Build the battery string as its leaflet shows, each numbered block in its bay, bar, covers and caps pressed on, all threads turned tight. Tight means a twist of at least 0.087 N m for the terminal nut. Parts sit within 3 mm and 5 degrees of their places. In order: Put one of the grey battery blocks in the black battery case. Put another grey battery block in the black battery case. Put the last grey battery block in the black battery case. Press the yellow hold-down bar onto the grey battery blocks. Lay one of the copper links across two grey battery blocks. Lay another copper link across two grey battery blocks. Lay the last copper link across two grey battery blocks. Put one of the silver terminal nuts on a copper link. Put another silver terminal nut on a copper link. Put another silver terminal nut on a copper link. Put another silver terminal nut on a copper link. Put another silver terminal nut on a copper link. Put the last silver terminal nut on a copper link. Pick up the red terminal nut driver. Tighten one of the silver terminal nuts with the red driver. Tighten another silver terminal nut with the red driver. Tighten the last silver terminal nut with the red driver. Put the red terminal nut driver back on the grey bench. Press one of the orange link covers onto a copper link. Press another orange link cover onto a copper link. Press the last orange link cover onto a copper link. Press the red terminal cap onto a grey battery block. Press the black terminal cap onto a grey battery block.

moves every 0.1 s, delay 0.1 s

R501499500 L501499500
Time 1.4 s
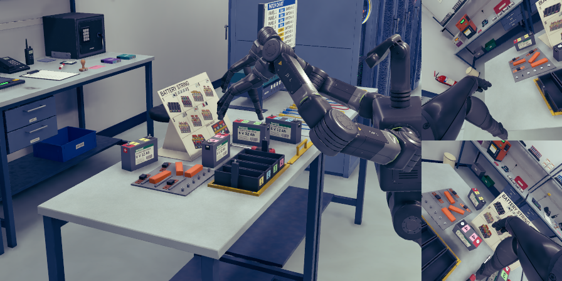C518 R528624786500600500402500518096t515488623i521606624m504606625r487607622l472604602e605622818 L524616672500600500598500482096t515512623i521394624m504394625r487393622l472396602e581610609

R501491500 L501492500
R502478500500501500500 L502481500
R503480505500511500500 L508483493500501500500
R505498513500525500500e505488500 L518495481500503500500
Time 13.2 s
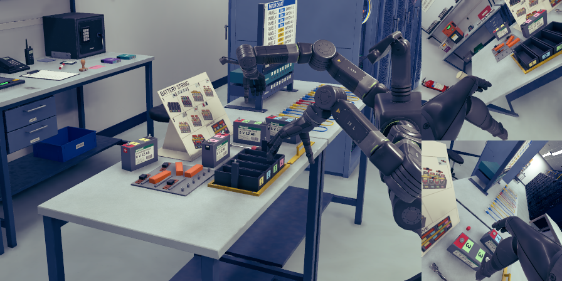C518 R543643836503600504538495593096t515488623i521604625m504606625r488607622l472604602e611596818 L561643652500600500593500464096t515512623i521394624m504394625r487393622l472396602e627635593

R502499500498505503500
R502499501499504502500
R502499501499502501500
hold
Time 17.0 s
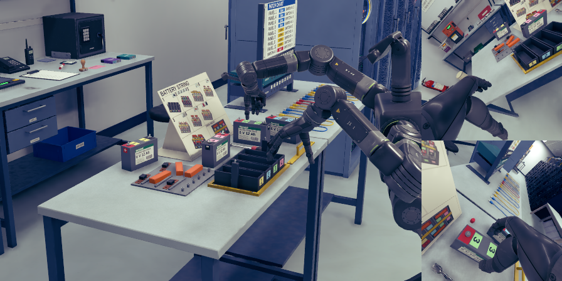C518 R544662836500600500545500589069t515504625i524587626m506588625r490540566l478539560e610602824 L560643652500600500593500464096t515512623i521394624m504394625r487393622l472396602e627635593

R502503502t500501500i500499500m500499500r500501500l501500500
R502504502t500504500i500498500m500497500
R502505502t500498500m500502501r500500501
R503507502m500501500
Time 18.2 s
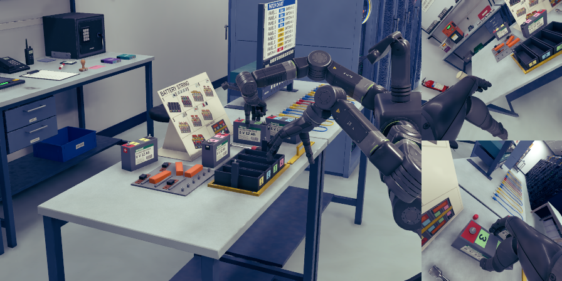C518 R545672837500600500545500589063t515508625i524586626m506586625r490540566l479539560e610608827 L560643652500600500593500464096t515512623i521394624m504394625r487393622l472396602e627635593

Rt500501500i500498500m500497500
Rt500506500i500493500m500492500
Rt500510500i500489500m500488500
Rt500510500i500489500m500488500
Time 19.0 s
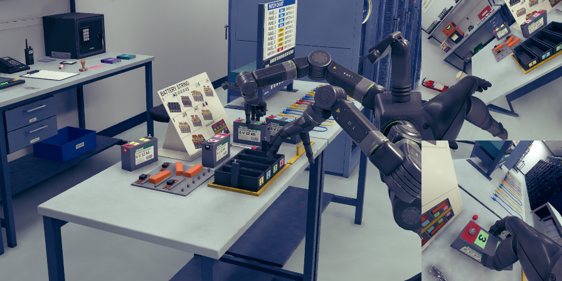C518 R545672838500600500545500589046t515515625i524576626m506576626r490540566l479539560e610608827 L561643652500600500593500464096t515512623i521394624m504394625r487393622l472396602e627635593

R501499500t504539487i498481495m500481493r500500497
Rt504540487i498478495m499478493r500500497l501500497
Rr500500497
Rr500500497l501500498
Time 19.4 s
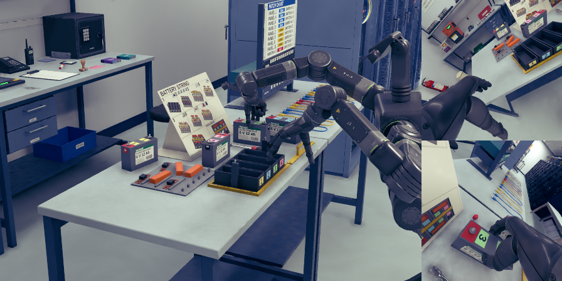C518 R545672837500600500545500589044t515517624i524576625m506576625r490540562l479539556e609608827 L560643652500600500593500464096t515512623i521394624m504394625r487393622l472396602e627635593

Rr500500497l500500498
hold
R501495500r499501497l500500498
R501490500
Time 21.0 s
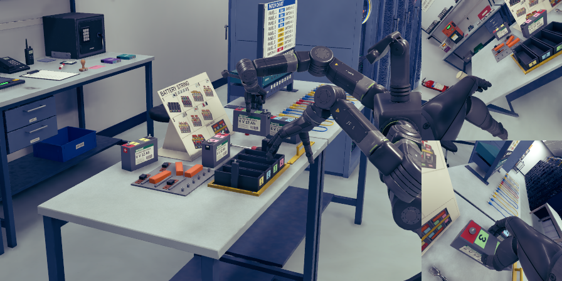C518 R545659838501600500545500589044t516516625i524575626m506575626r490542556l478541551e611604826 L560643652500600500593500464096t515512623i521394624m504394625r487393622l472396602e627635593

R502493499
R502493498
hold
hold
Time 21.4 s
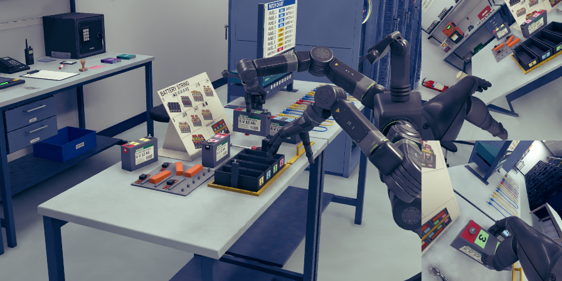C518 R545659837500600500545500589044t516516625i524575626m506575626r490542556l478541551e611604826 L560643652500600500593500464096t515512623i521394624m504394625r487393622l472396602e627635593

hold
R502484498500498500500
R502476496500496500500
R502476490500490500500e506487497
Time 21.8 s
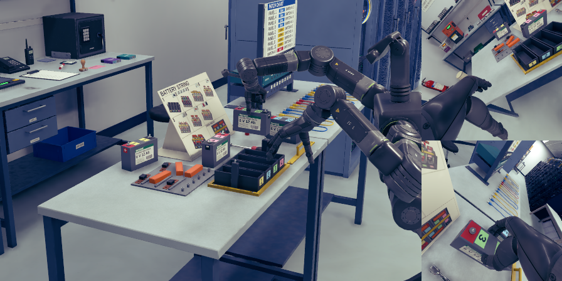C518 R545657837501600500543500590044t516516625i524575626m506575626r490542556l478541551e611603826 L560643653500600500593500464096t515512623i521394624m504394625r487393622l472396602e627635593

R502484484500485500500e508488500
R502489481500482500500e508490502
R501489482500481501500e508490502
R501489483500481501500e509490502
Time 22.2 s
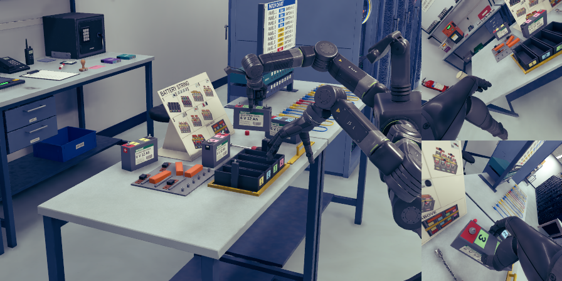C518 R545653831501600500523500597044t516516625i524575626m506575626r490542556l478541551e615599826 L560643652500600500593500464096t515512623i521394624m504394625r487393622l472396602e628635593

R501488482500481500500e508492502
R501488481499482500500e507493502
R501488482499482500500e507493502
R501488483500481500500e508494503
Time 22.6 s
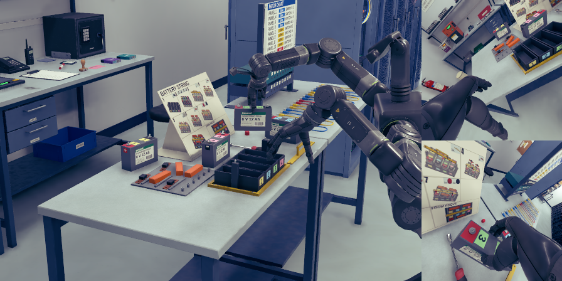C518 R544651823501600500495500600044t516516625i524575626m506575626r490542556l478541551e618596828 L560643652500600500593500464096t515512623i521394624m504394625r487393622l472396602e628635593

R501488482500481501500e507495503
R501488482500481501500e507495503
R502488482500482500500e508495503
R502487482500482500500e507496503
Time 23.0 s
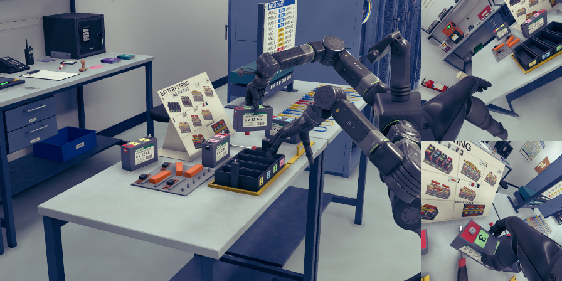C518 R544649816501600501468500595044t516516625i524575626m506575626r490542556l478541551e621594829 L560643652500600500593500464096t515512623i521394624m504394625r487393622l472396602e628635593

R501488482499481500500e506497503
R501488482499481500500e506498504
R501489482500481501500e506499504
R501488482500481501500e505498503
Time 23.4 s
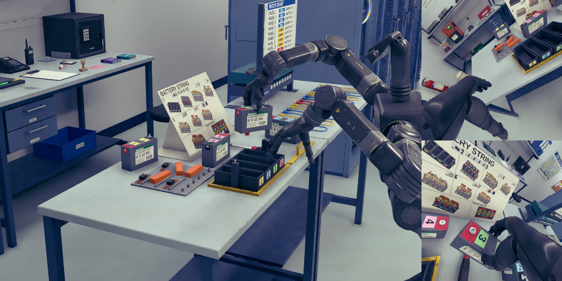C518 R544647808501600500444500583044t516516625i524575626m506575626r490542556l478541551e624593831 L560643652500600500593500464096t515512623i521394624m504394625r487393622l472396602e627635593

R501488483500482500500e504499503
R501487483499482500500e504499503
R502489483499481500500e504501504
R501488482499481501500e504501504
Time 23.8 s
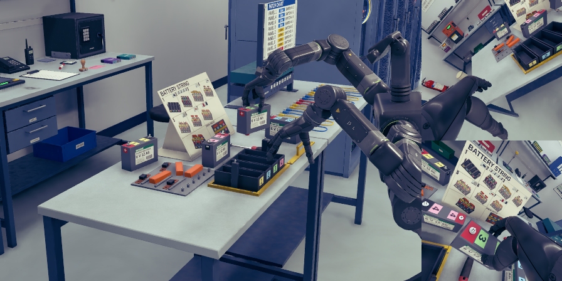C518 R544645801501600501424500565044t516516625i524575626m506575626r490542556l478541551e626593833 L560643652500600500593500464096t515512623i521394624m504394625r487393622l472396602e627635593

R501488482500481501500e502501503
R501488482500481501500e501501502
R502489482500481500500e501502502
R502489483500482500500e501502502
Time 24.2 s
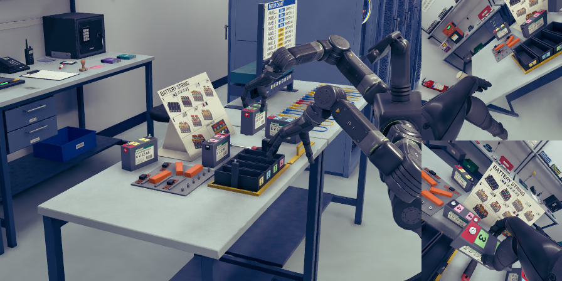C518 R543643793500600501409500541044t516516625i524575626m506575626r490542556l478541551e627594835 L560643652500600500593500464096t515512623i521394624m504394625r487393622l472396602e627635593

R501488483499482500500e500502502
R501488483499481500500e499503502
R501489483500481501500e498503501
R501491483500482501500e497504501
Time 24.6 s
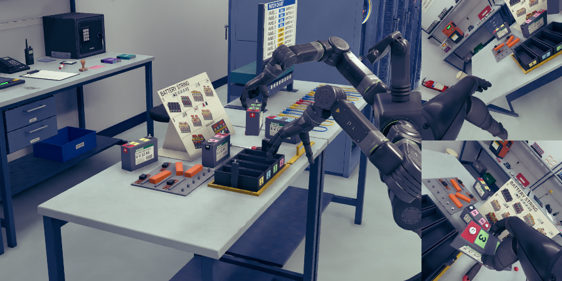C518 R543641786501600501401500514044t516516625i524575626m506575626r490542556l478541551e627595836 L560643652500600500593500464096t515512623i521394624m504394625r487393622l472396602e627635593

R501490483500482500500e496504500
R502492482499482500500e495506500
R502494482499481500500e495506500
R502495482500481500500e493507499
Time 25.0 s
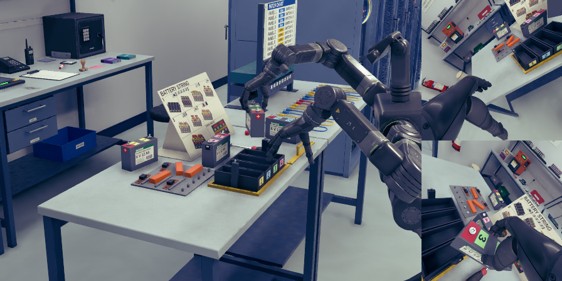C518 R543640778500600501401500488044t516516625i524575626m506575626r490542556l478541551e625598836 L560643652500600500593500464096t515512623i521394624m504394625r487393622l472396602e627635593

R501496483500481501500e492507498
R501497483499482501500e491508498
R501498483499482500500e490509497
R502499482500481500500e489509496
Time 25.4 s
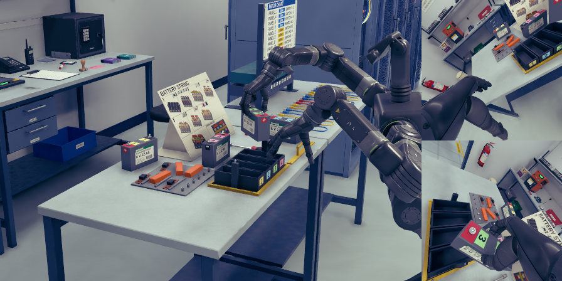C518 R542642771500600501408500461044t516516625i524575626m506575626r490542556l478541551e622601836 L560643652500600500593500464096t515512623i521394624m504394625r487393622l472396602e627635593

R502501483500481500500e489510496
R502502483499482501500e487512495
R501504483499482500500e486512493
R501504483500481500500e486512492
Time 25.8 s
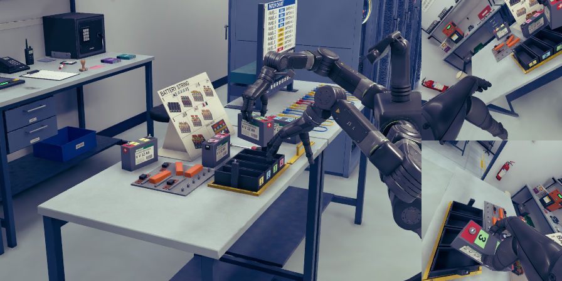C518 R542645764499600501422500438044t516516625i524575626m506575626r490542556l478541551e617606834 L560643652500600500593500464096t515512623i521394624m504394625r487393622l472396602e628635593

R502503482500481501500e486511491
R502503482499482501500e486511490
R502503483499482500500e487512490
R502503485500483500500e486511488
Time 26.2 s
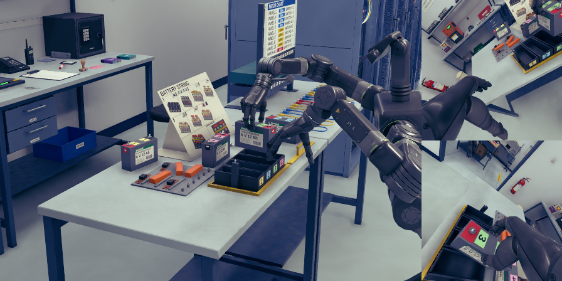C518 R542650756499600500442499419044t516516625i524575626m506575626r490542556l478541551e611612831 L560643652500600500593500464096t515512623i521394624m504394625r487393622l472396602e628635593

R502502488500486500500e488509489
R502497493500492500500e493505493
R503494498500497500500e497501496
Re500499499
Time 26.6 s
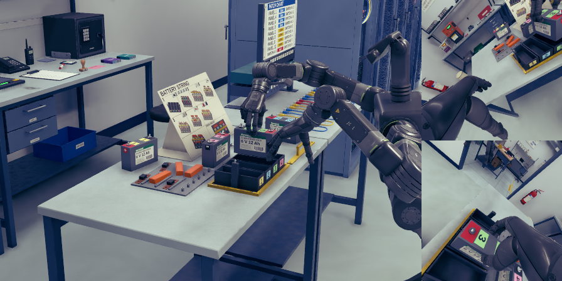C518 R542653752500600501456500410044t516516625i524575626m506575626r490542556l478541551e606616827 L560643652500600500593500464096t515512623i521394624m504394625r487393622l472396602e627635593

Re500498499
Re500497498
hold
hold
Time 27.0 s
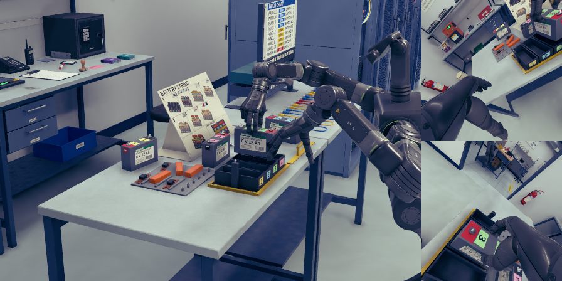C518 R542653752499600500456500410044t516516625i524575626m506575626r490542556l478541551e606616827 L560643652500600500593500464096t515512623i521394624m504394625r487393622l472396602e627635593

hold
hold
hold
hold
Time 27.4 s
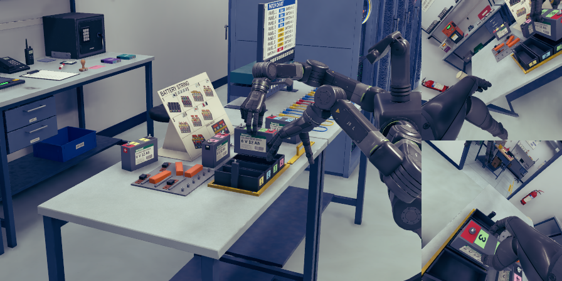C518 R542653751499600500456500410044t516516625i524575626m506575626r490542556l478541551e606616827 L560643652500600500593500464096t515512623i521394624m504394625r487393622l472396602e627635593

R501497499500500501500
R500501498
R500503498e498502498
R500502498500500501500e500500499
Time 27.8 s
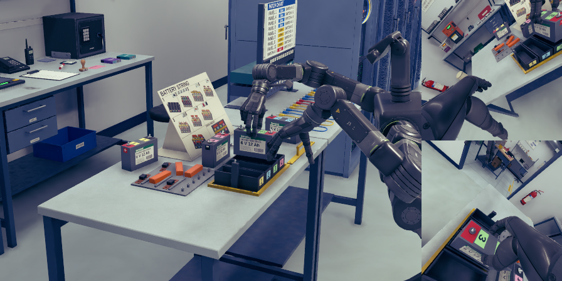C518 R542655751499600500456500410044t516516625i524575626m506575626r490542556l478541551e606617827 L560643652500600500593500464096t515512623i521394624m504394625r487393622l472396602e627635593

R501503499e499501499
R502504500e499503500
R502506501e499504500
R502503501e499503500
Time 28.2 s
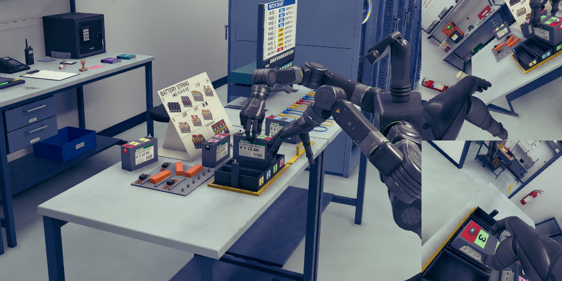C518 R541659750498600500456500410044t516516625i524575626m506575626r490542556l478541551e606618827 L560643652500600500593500464096t515512623i521394624m504394625r487393622l472396602e627635593

R502498501
hold
hold
R502492500
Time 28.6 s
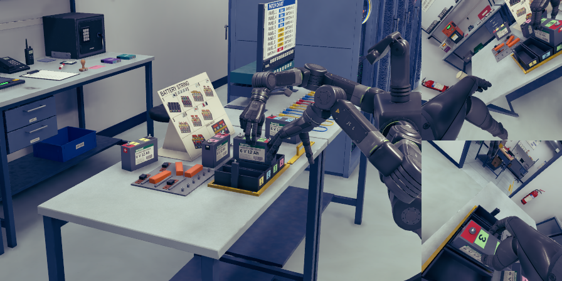C518 R541661750498600500456499410044t516516625i524575626m506575626r490542556l478541551e605620828 L560643652500600500593500464096t515512623i521394624m504394625r487393622l472396602e627635593

hold
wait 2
R501493501
hold
R502493501
